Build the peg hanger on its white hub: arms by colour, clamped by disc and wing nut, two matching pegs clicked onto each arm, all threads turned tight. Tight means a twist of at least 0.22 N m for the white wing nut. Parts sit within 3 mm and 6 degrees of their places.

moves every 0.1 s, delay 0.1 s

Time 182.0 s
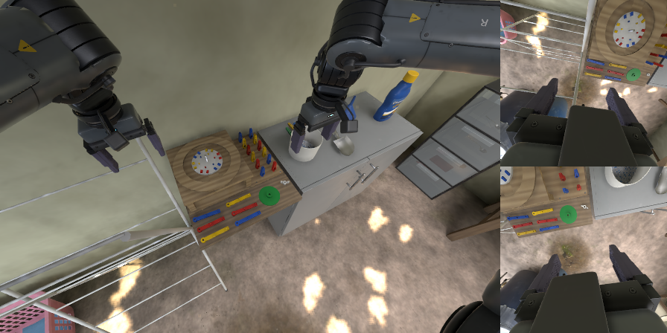C556 R543604338500600500589500546094e602524294 L435595316500600500589500546094e434522240 E473556

hold
R500498500 L500497500
R500491500e500491500 L500491500e500491500
R500483500e500482500 L500484500e499483500
R500477501e500478500 L500477501e500478500
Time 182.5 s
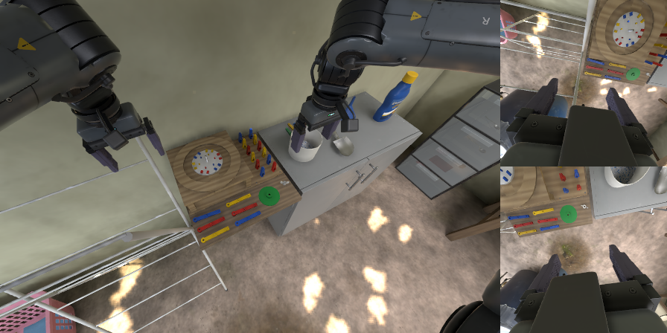C556 R543603338500600500589500545094e602525294 L435594316500600500589500546094e434523240 E473556

R500474500e500477499 L500474500e503477500
R500476500e500478499 L500475500e503478500
R500479500e500480500 L500479500e501480500
R500481500e500481500 L500482500e499481500
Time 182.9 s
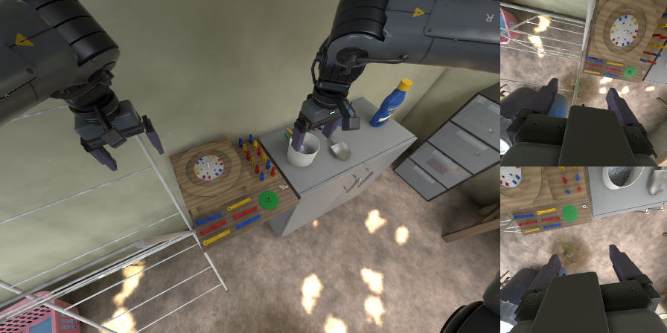C556 R543602338500600500589500545094e602525294 L435593316500600500589500546094e435523239 E473556

R500481500e500480500 L500482500e499480500
R500484500e500481501 L500483500e498481500
R500489500e501485502 L500488500e497485500
hold
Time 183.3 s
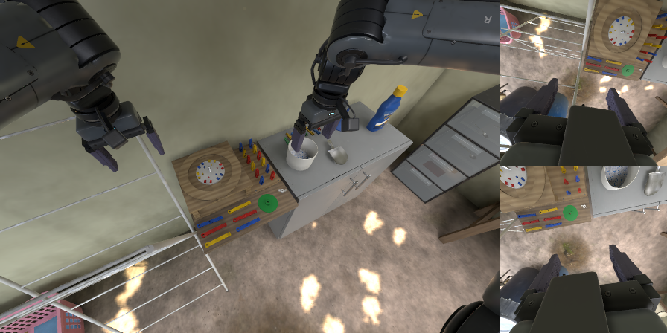C556 R543603338500600500589500546094e602525294 L435594316500600500589500546094e435523239 E473556

hold
hold
L500499500
hold
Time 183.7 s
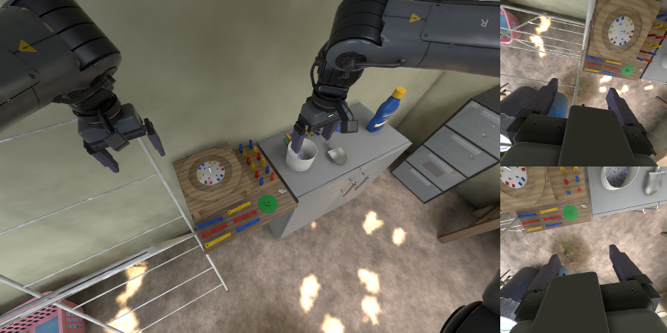C556 R543604338500600500589500545094e603524294 L435595316500600500589500546094e434522240 E473556

R500500498500499500500 L500499500
R500499493500497500500 L500496500
R500503487500491500460 L500491500
R501516481500480500460 L500486500
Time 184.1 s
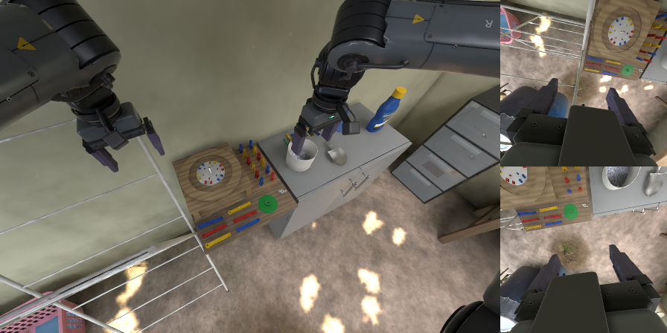C556 R543604335500600500587500549094e603524294 L435593316500600500589500546094e434522240 E473556

R501527477500469500460 L500480500
R501533476500460500500e510509500 L500475499e517486495
R501534477500455500460e507507501 L500470497e520484493
R501532477500453500465e508516505 L499466494e520485493
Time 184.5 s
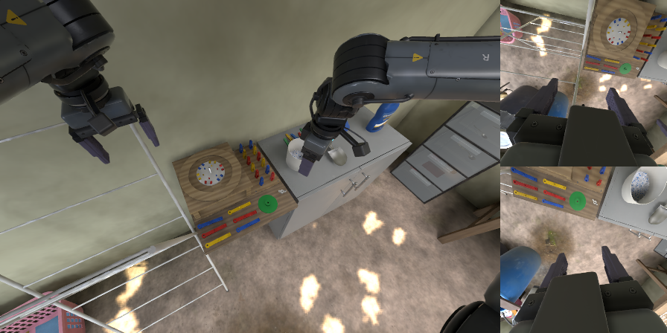C556 R544616326500600500552499585060e608528294 L435584316500600500589500546094e440518239 E473556

R501530479500453500500e508520507 L499464490e517482488
R500529481500453500500e507522508 L498464482e511477480
R500528482500452500500 L497467473
R500527482500451500500e504518507 L496475463
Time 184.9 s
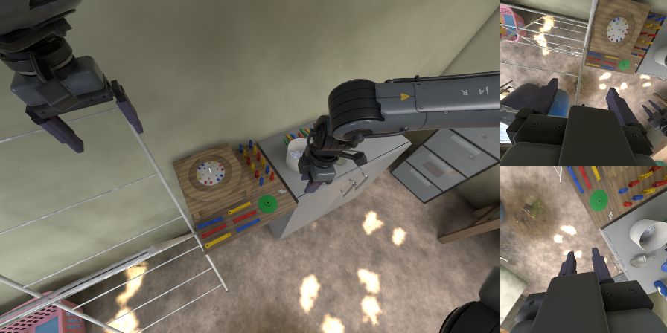C556 R544629317500600500483500598032e611536297 L435568310500600500589500546094e447510233 E473556

R501526482500452500500e503519507 L495484456
R501527482499452500500e502522508 L495492452
R500527483500451500500e502518507 L495499450
R501526484500451500500e500515506 L495504450
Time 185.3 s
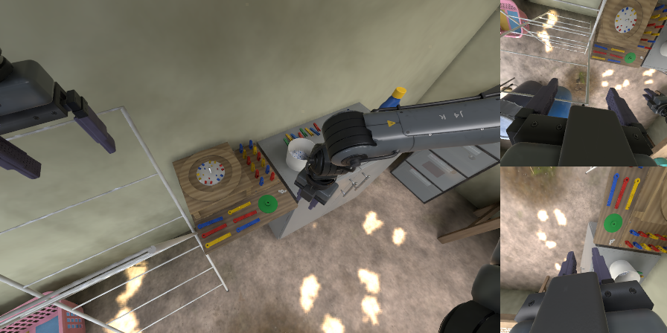C556 R544641309500600500421500561032e612544300 L433562290500600501589500546094e436500215 E473556

R501526483500452500500e499520507 L495507450
R500527483500452500500e499524508 L495509451
R500528482500452500500e497524508 L495511453
R501528482500452500500e496521507 L495512456
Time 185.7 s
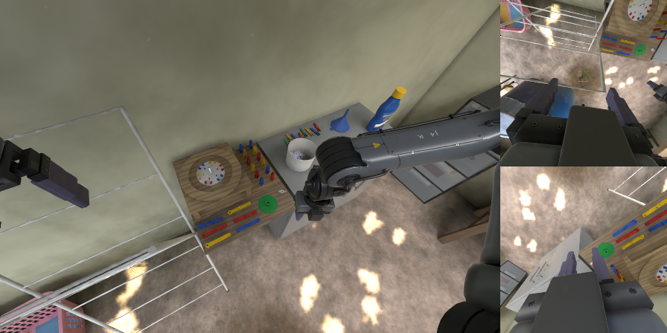C556 R544653301500600500400500492032e611553303 L430566269500600501589500546094e421498195 E473556

R501529482500452500500e497523506 L496512459
R501531482501452500500e496526506 L496513461
R501533480500452500500e495526506 L496512464
R500535479500453500500e492527506 L497511469
